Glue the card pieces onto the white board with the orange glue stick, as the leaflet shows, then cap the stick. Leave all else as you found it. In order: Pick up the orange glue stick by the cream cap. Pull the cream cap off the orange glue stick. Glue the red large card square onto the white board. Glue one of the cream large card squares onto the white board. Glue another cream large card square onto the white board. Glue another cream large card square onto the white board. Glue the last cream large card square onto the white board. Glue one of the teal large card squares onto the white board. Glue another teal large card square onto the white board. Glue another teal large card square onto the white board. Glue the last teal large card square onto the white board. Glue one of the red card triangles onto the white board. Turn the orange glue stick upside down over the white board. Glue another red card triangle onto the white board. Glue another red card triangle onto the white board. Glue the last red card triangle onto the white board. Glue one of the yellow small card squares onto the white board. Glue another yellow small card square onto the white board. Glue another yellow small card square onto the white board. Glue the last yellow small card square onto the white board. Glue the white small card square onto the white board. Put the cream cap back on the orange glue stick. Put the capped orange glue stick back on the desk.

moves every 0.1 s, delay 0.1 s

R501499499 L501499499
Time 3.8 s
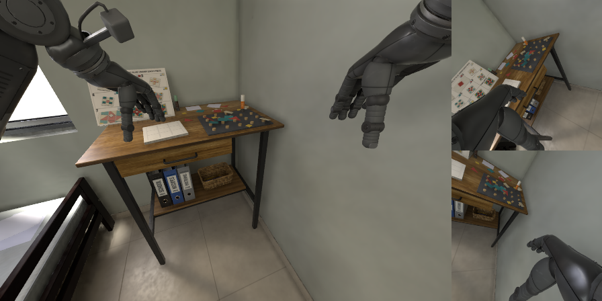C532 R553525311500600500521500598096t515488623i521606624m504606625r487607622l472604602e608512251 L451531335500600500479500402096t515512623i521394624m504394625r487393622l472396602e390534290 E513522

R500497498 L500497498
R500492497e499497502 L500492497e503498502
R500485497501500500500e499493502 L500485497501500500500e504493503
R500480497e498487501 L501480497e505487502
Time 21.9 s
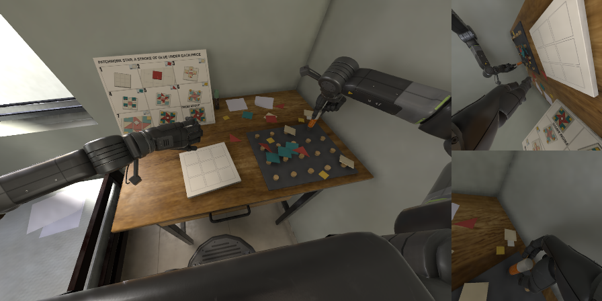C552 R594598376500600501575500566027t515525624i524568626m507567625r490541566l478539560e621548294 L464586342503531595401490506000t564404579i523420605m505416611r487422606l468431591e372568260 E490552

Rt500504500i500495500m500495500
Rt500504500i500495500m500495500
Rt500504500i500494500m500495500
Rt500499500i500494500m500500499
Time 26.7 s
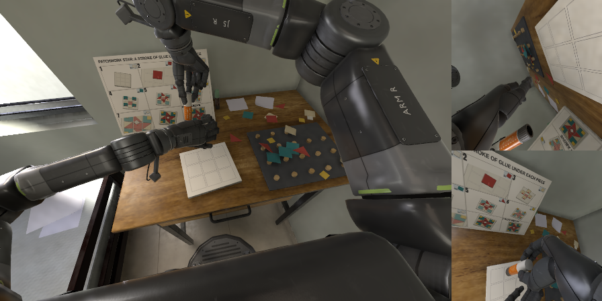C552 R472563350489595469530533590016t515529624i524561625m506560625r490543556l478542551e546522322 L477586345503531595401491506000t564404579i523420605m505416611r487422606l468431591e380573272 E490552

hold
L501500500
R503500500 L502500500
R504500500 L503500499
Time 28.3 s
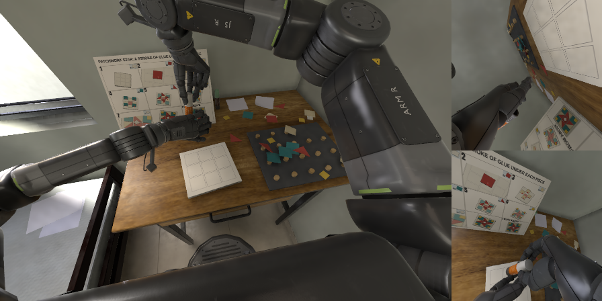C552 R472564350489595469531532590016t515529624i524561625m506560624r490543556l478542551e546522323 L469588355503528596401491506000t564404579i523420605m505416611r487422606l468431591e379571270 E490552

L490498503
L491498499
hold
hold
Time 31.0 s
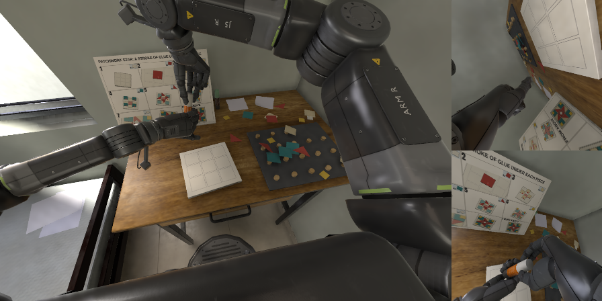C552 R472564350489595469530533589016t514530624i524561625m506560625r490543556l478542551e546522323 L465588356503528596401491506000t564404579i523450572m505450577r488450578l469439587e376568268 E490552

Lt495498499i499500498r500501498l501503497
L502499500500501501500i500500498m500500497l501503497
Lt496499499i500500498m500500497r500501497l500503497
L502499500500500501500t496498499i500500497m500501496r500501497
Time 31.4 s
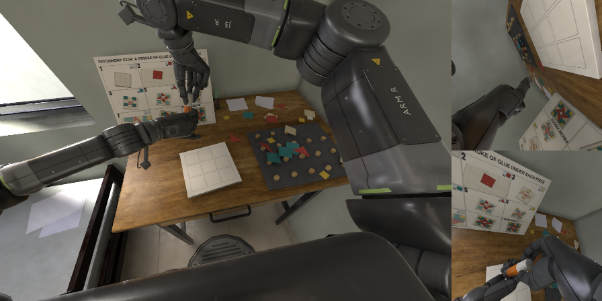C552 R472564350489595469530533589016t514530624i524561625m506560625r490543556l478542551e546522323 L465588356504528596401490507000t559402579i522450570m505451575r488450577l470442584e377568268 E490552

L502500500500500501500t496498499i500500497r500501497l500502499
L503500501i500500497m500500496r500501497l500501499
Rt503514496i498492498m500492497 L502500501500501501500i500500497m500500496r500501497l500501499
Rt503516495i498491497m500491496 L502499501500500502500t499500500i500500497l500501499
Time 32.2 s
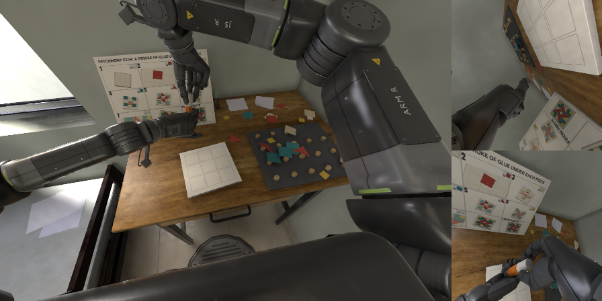C552 R472564350489595469530533590015t514531624i523560625m506561625r490543556l478542551e546522323 L466588357503528596401486508000t554400578i522450562m505453569r488453571l470444581e377566270 E490552

L503499501500500502500m500500497l500501499
L503499501i501499497m500500497r500500497
L503499501500500502500m500500497r500500497l501501499
L503499501m500500497r500500497l501501499
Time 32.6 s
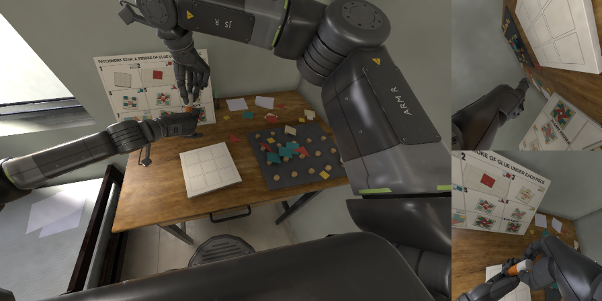C552 R472564350489595469530532590015t514530624i523560625m506561625r490543556l478542551e546522323 L467589358503528596402484508000t554400578i523451560m505455567r488454569l470445580e378566271 E490552

Li500499497m500500497r500500497
Rt505518495 L502500500500501501500m500500497r500500497l500501499
L502500500499501502500i500499497m500500496r500500497l500501499
L502499499499500502500i500499497r500500497
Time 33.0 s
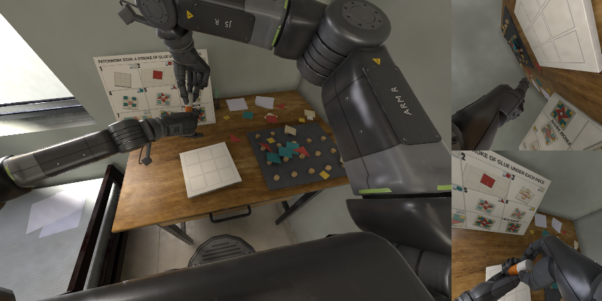C552 R472564350489595470530532590015t514530624i523560625m506560625r490543556l478542551e546522323 L467589358504528596402483509000t554400578i523452559m505456566r488456567l471446579e378564272 E490552

L502499499499500502500i500499497r500500497l500501499
L502499499499500502500i500499497m500500496l500501499
L502499500499500502500r500500497
Ll500501499
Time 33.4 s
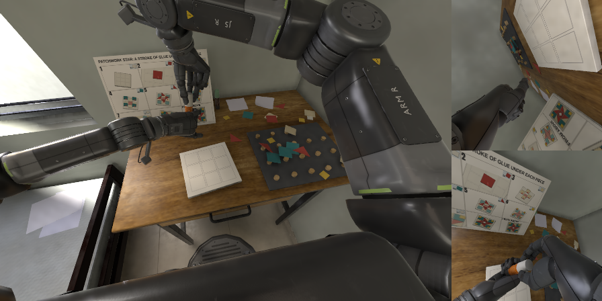C552 R472564350489595470530532590015t514530624i523560625m506560625r490543556l478542551e546522323 L467589358504530595402481510000t554400578i523453557m505457564r488457566l471447578e378563273 E490552

L502499499499500502500m500499496r500500497l500501499
L502499499
L502499499499500502500m500499496r500500497l500501499
L503499500499500502500l500501499
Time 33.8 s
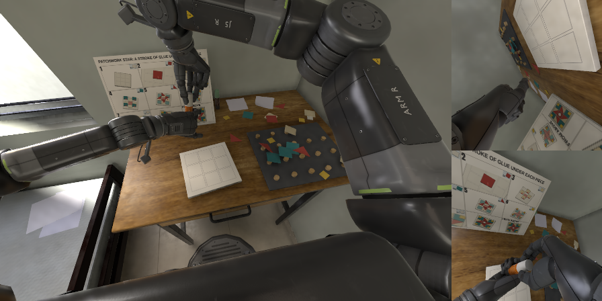C552 R472564350489595470530532590015t514530624i523560625m506560625r490543556l478542551e546522323 L467589358503531595403480510000t554400578i523453556m505457563r488458565l471448577e379562273 E490552

Rt506519494 L503499500500500503500m500499496r500500497
L502499500500500502500l500501499
L502499499r500499497l500501499
Lm500499496r500499497
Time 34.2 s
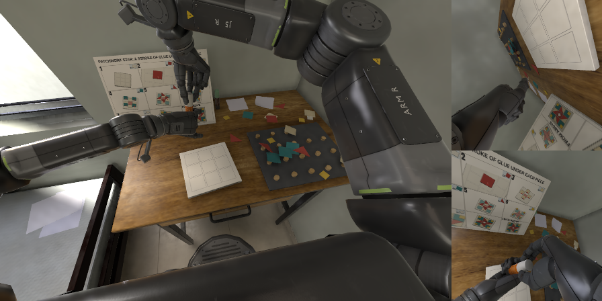C552 R472564350489595470530532590015t515530624i523560625m506560625r490543556l478542551e546522323 L467590359503532595403478511000t554400578i523453556m505458562r488459563l471450576e379561274 E490552

Ll500501499
Ll500501499
R501498499 Lm500499496r499499497l500501499
R501496499 Ll500501499
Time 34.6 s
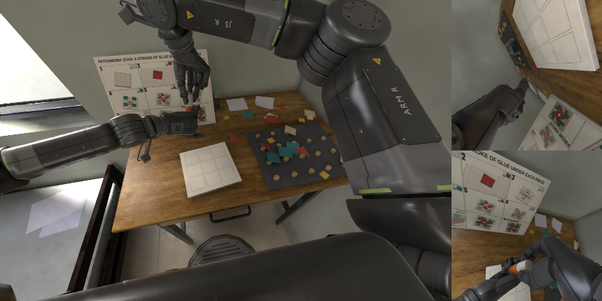C552 R472564350489595470530532590015t515530624i523560625m506560625r490543556l478542551e546522323 L468590359503532595403478511000t554400578i523453556m505458561r489460563l471451575e379561274 E490552

R501495500 Ll500501499
R502494501 Lr500499497l500501499
R502493501 Ll500501499
R502492501 Lr500499497l500501499
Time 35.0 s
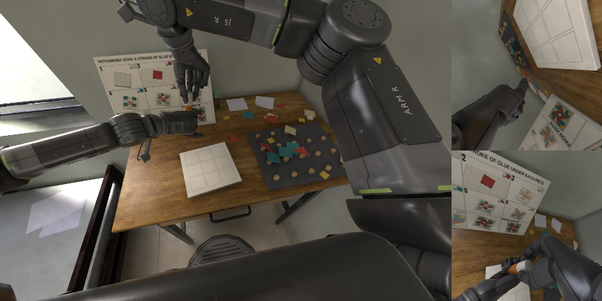C552 R472562350489595469530533590015t515530624i523560625m506560625r490543556l478542551e546521322 L468589359503532595403479511000t554400578i523453556m505459561r488460562l471452574e379560274 E490552

R502489502 Lm500499496r500499497l500501498
R503484504
R503481504 Lr500499497
R503482504 Lr500499497l500501498
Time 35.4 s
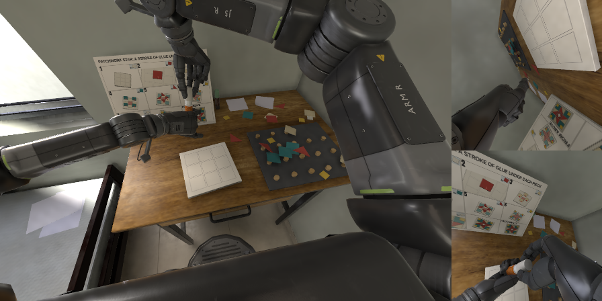C552 R473558352489595469530532590015t518530625i523560626m506559625r490543556l478542551e545519321 L468590359503532595403478511000t554400578i523453556m505460560r488461560l471453572e379560274 E490552

R503485503t501516495i498492497m500494497 Lm500498496
Rt500513496i499494498m500495498 Lr500499497
Ll500501498
Lm500498496r500499497
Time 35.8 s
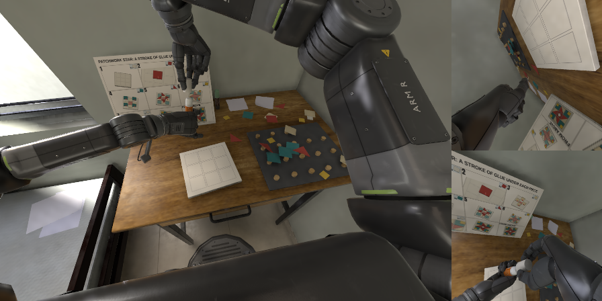C552 R473554353489595469530533590016t518530624i523561626m506559625r490543556l478542551e545517321 L468589359503532595403478510000t554400578i523453556m505460559r488462559l471454570e379561274 E490552

Rt500513496
L501499498499500500500r500499497l500500498
L499498494494498497500m500498496
L498497490488495494500r500499497
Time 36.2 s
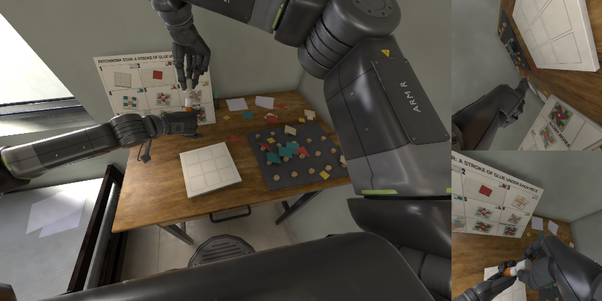C552 R473554353489595469530532590016t517530624i524561626m506559625r490543556l478542551e545518321 L468590358503533594403478511000t554400578i523453556m505461558r488462558l471454568e379561274 E490552

L497496487484494493500
L497496487483494492500m500498496r500499497
L497497487483494492500
Rt499513496 L497497488483494492500
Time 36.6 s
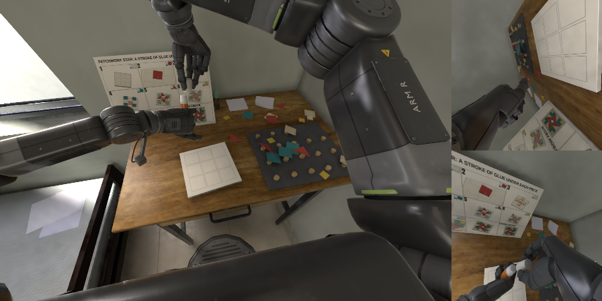C552 R473554353489595469531532590016t517530624i524561626m506559625r490543556l478542551e545518321 L465590353500555584400492505000t554400578i523453556m506461557r489463557l471454568e377556273 E490552

L497496488483494492500r499499497l500500499
L497496488482493492500
L496497487482493492500
L496497488483494493500r500499497
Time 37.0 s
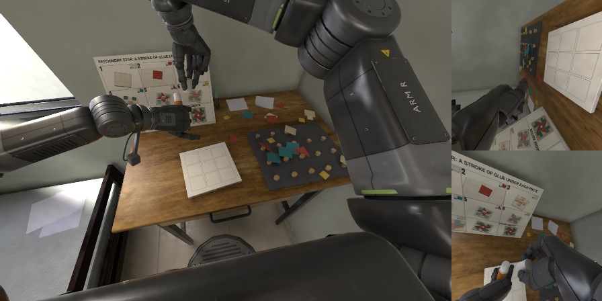C552 R473554353489595469531532590016t516530624i524561626m506560625r490543556l478542551e545518321 L464589347500573568400504497000t554400578i523453556m505462557r488463556l471455568e376552271 E490552

L496497488483494492500l500500499e496493495
R502500500t500514496i499493498m500493497 L497497488483494492500
R506514506503499500500 L496498488483494492500r500498497
R510531513505499499500 L496498488483494493500
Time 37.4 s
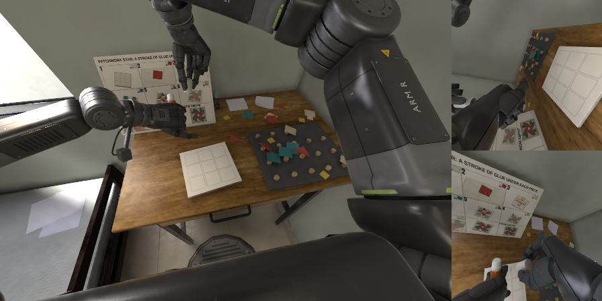C552 R474556354489595471530531590015t516530624i524561626m507560625r490543556l478542551e546518321 L462589342505587549402513486000t554400578i523453556m506462556r488463555l471455567e375550270 E490552

R514541519508500497500t501515496 L496498489483494492500l500500499
R516543523511500496500i498492497 L496498488483494492500
R516543523512500496500m499492496 L495499488483494492500r500499497
R515543520512500496500t501517495 L496499488483494492500
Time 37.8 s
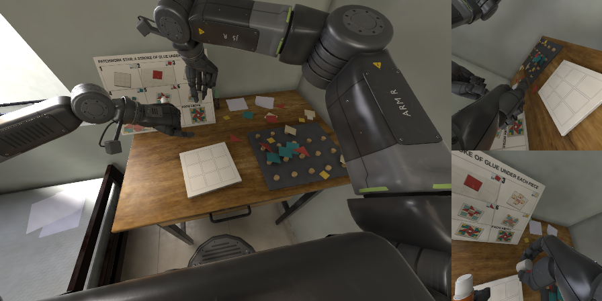C552 R479571362493598481531520593015t515530624i523560625m507560625r490543556l478542551e550524323 L460589337511595530405519476000t554400578i523453556m506462556r488463555l471455567e374551268 E490552

R512546515511500497500t501518494m499492496 L496499488483494492500l500500498
R510548512510500497500 L495498488483494493500
R507550508508500497500 L495499488483494493500e498499496
R505550505506500498500 L496499488482494492500
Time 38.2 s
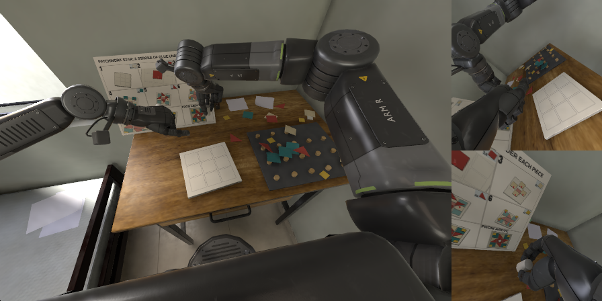C552 R483590369498600496532505595015t515530624i523561625m506560625r490543556l478542551e553532326 L458589332520598509410522463000t554400578i523453556m506462556r488464554l471456567e373552266 E490552

R503546502504500499500 L495499488482493492500l500500499
R502538501 L495500488483494492500
R502523499 L495500488483494492500
L496500488483494492500l500500498
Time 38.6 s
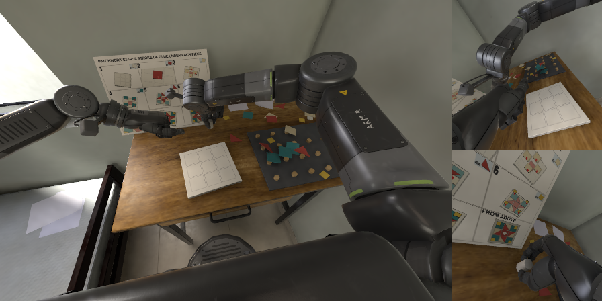C552 R484609371500600500532500595015t515530624i523561625m506560625r490543556l478542551e551542327 L456589326533593485417521448000t554400578i523453556m506462556r488464554l471456567e371553262 E490552

L496500487483494492500r500498497
L496500487483494493500
L495500488483494493500
L495501488483494492500
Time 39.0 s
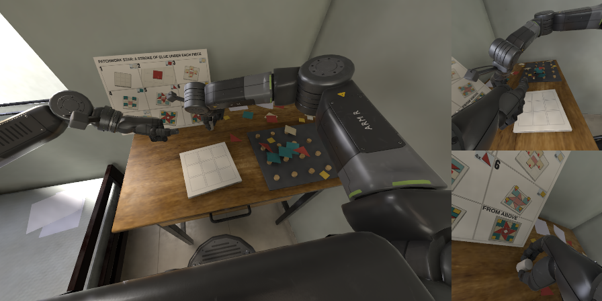C552 R484609371500600500532500595015t515530624i523561625m506560625r490543556l478542551e552542328 L454589321544583467424516437000t554400578i523453556m506462556r489464554l471456566e370556259 E490552

L495501487483494492500l500500498e496502490
L495501487483494492500
L495500487483494492500
L496502487483494492500
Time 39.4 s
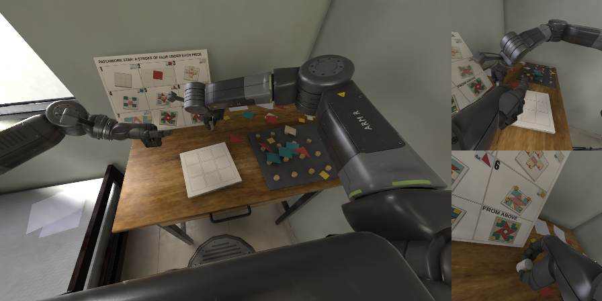C552 R484609371499600500532500595015t515530624i523561625m506560625r490543556l478542551e552542328 L452590315557568453431508428000t554400578i523453556m506462556r489464554l471457566e368557255 E490552

L495502487483494493500
L495501487483494493500
L495501486483493492500
L496501486483494492500
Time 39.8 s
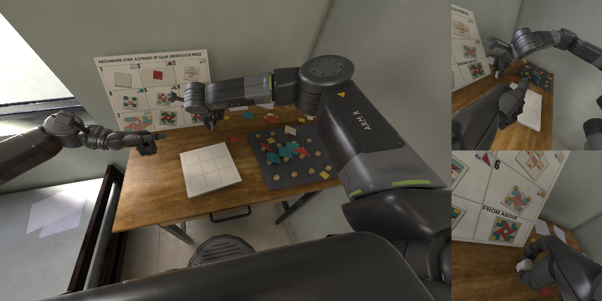C552 R484609371500600500532500595015t515530624i523561625m506560625r490543556l478542551e552542328 L450590310568548445438497421000t554400578i523453556m506462556r489464554l471457566e367559249 E490552

L496502486483494492500
L496502486483494492500
L496502486483494492500
L496501486484495493500
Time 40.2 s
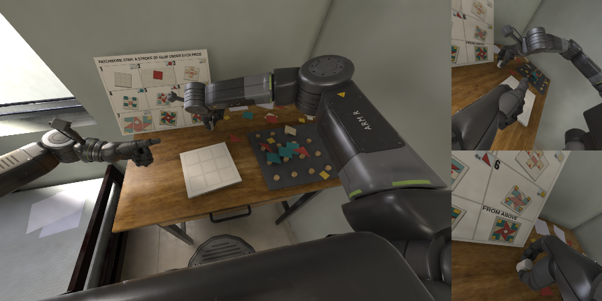C552 R484609371500600500532500595015t515530624i523561625m506560625r490543556l478542551e552542328 L448590305577526442444485418000t554400578i523453556m506462556r489464554l471457566e366561243 E490552

L497501490489496495500
hold
hold
L502498500
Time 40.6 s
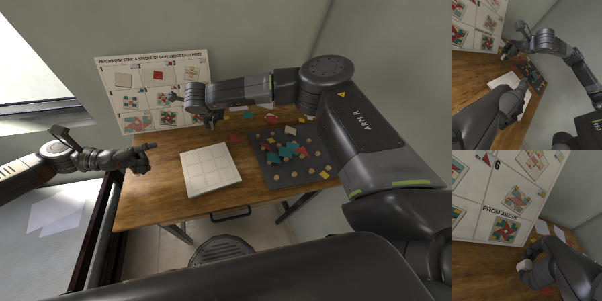C552 R484609371500600500532500595015t515530624i523561625m506560625r490543556l478542551e552542328 L448590302580517443446479418000t554400578i523453556m506462556r489464554l471457566e365561241 E490552

hold
R501502499
R502507499499500501500
R503512499499500502500t500517495i499491497
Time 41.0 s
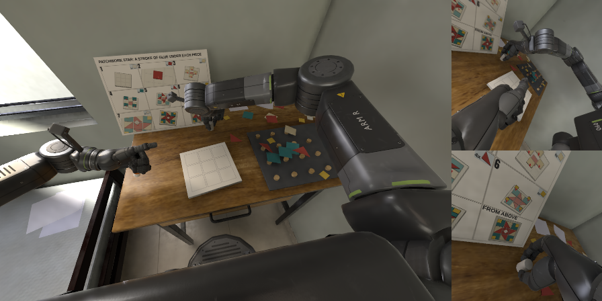C552 R484610371499600500532500595015t515530624i523561625m506560625r490543556l478542551e552542328 L448590302580517443446479418000t554400578i523453556m506462556r489464554l471457566e365561241 E490552

R504514500499500503500
R503512499
R502508499
R501505499
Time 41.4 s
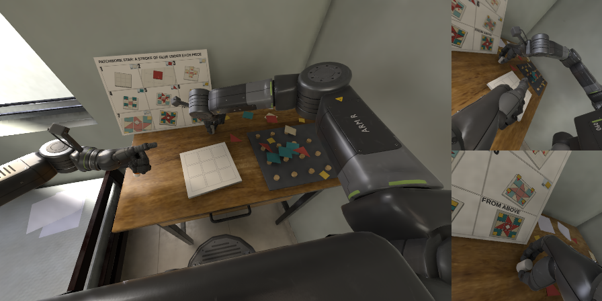C552 R485616371497600499531502595015t515530624i524560625m506560625r490543556l478542551e553546328 L448590302580517443446479418000t554400578i523453556m506462556r489464554l471457566e365561241 E490552

R501504499
R501503499
hold
hold
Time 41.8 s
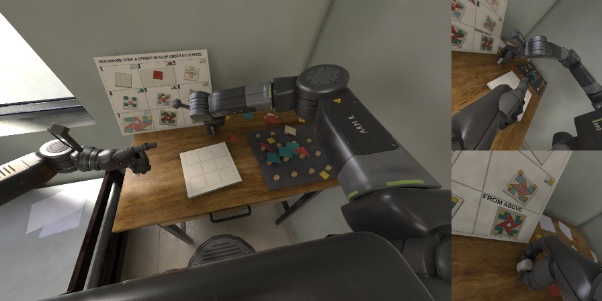C552 R485617371497600499532502595015t514530624i524560625m506560624r490543556l478542551e553547328 L448590302580517443446479418000t554400578i523453556m506462556r489464554l471457566e365561241 E490552

Rt501510497i499496498m500495498
Rt500501500i500499500m500499500
Rt500499500i500501500m500501500
Rt500499500i500502500m500502500
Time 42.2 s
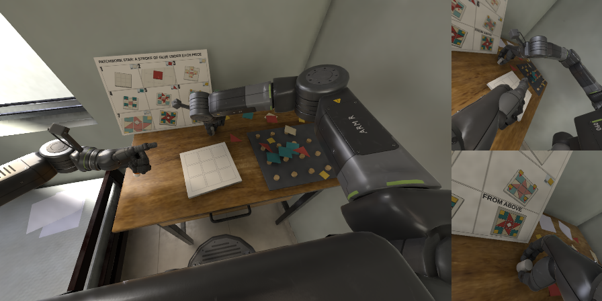C552 R485617371497600499532502595017t514528625i524561625m506560625r490543556l478542551e553547328 L448590302580517443446479418000t554400578i523453556m506462556r489464554l471457566e365561241 E490552

Rt500499500i500503500m500503500
Rt500498500i500503500m500503500
Rt500492499i500509500m500509500r500498502l500499501
Rt500489499i500513500m500513500r500498506l501498505
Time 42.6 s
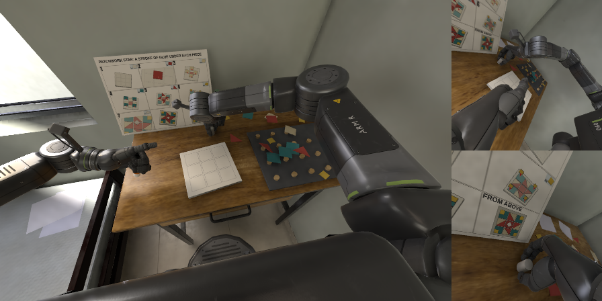C552 R485617371497600499532502595022t514527624i524564625m506563625r490543556l478542551e553547328 L448590302580517443446479418000t554400578i523453556m506462556r489464554l471457566e365561241 E490552

Rt501492500m500511501r500500505l500499504
Rr500499503l500499503
Rr500500502l500500502
Rm500501500r500500502
Rr500500502
Rr500500502l500500502
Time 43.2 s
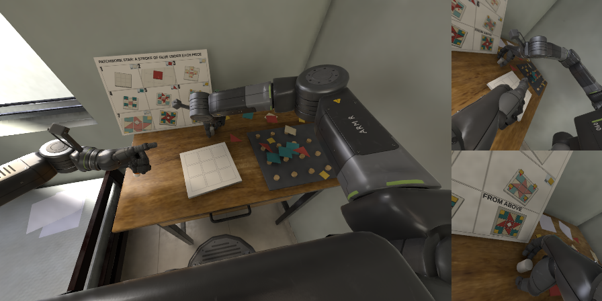C552 R485617371497600499531502595044t515517624i524576625m506576625r490541563l478540556e553547328 L448590302580517443446479418000t554400578i523453556m506462556r489464554l471457566e365561241 E490552

R501497499r500500502
R501492499r500500502
R501488499r500500502l501500501
R501486499
R501482499
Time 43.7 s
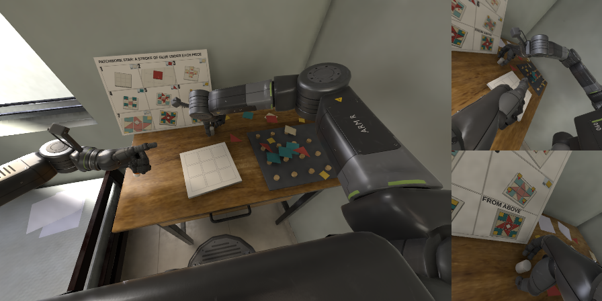C552 R485615371497600499531502595044t515517624i524576625m506576625r490541565l478540558e553545328 L448590302580517443446479418000t554400578i523453556m506462556r489464554l471457566e365561241 E490552

R501473499l500499501
R501472499
R501482499
hold
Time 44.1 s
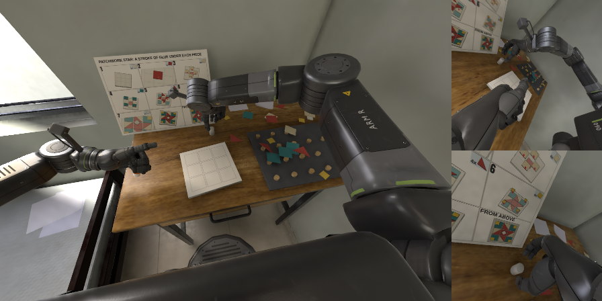C552 R484606371497600499532502595044t515517624i524576625m506576625r490541566l479539559e554541328 L448590302580517443446479418000t554400578i523453556m506462556r489464554l471457566e365561241 E490552

hold
hold
Ri500501500
Rt500494501i499508502m499492497
Rt500484501i496518501m499475480
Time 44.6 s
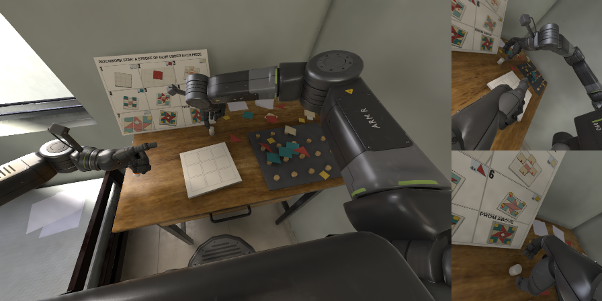C552 R484605371497600499532502595045t515516625i524578626m506575625r490541566l478539560e554540328 L448590302580517443446479418000t554400578i523453556m506462556r489464554l471457566e365561241 E490552

Rt500475500i493522500m499471464
Rt500476498i494521497m500477460
Ri495512497m501491469
Rm501497484
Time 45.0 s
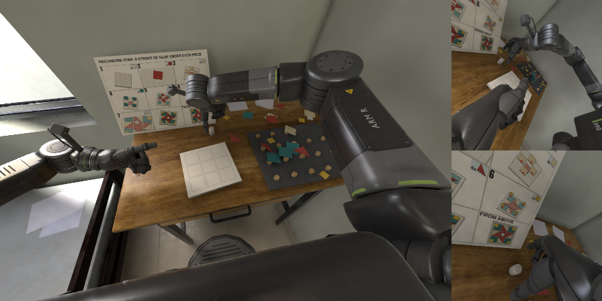C552 R484605371497600499532502595069t515490624i517604625m505544582r490541566l478539560e554540328 L448590302580517443446479418000t554400578i523453556m506462556r489464553l471457566e365561241 E490552

Rm501500492
hold
Rm500500499
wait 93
R513493503500498501500t500510501i500489501 L519500504501500499500
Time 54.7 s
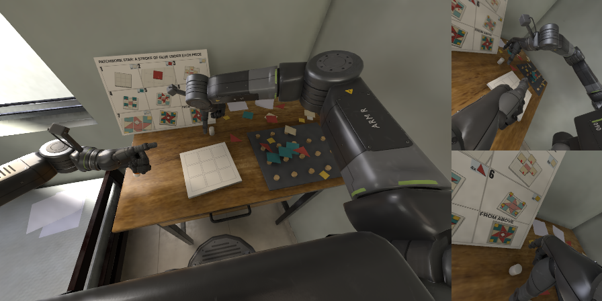C552 R484605371497600499532502595072t515488623i515605624m506544574r490541566l478539560e554540328 L448590302580517443446479418000t554400578i523453556m506462556r489464553l471457566e365561241 E490552

R526487507500496501500t500515501i500484500 L538501508502500497500e508519521
R541486513500495501500t500515499i500484497 L550501511503500495500l500500498e512531525
R549491515500494501500t500512493i500487488 L552500511503500494500e516538524
R554495516500494500500t500510490i500495492 L551499511504500493500e520542523
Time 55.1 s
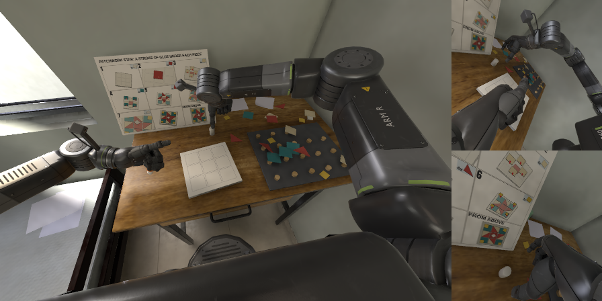C552 R495601375496600499526503596047t515503623i515587623m506544574r490541566l478539560e569538326 L462591306581515443445484418000t554400578i523453556m506462556r489464553l471457566e369571250 E490552

R554496516501495500500t500504494i500497492 L550499511504499492500r499499497e524542523
R553499516501495500500t500503494i500498496 L549500511504499492500e526537525
R553500517501495501500t500502499i500498499 L549500511504499492500e529532527
R553502517500495501500t500507498i500494500m500500498r500500498l501501499 L550502512504499492500e534535524
